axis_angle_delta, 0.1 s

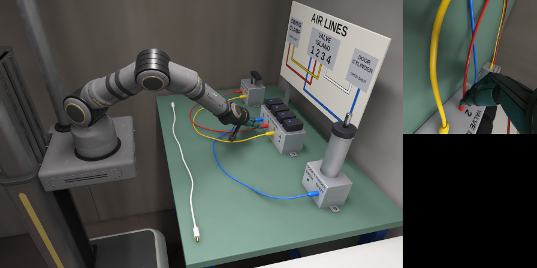R 650 49 46, 86 -9 -51, 0 98 -18, 0, tips 15 34 106, 17 46 107, 5 37 56. Base. Camera 237 -800 655, 17 80 -58, 98 -21 0

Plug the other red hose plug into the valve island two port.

position: 0.8 -0.2 0.0; rotation: -0.22 -0.78 -0.59 0.4; thumb: -0.1 1.4 -0.4; index: -0.1 -1.2 -0.5; middle: 0.0 0.0 0.2
base: 0.0 0.0 0.0
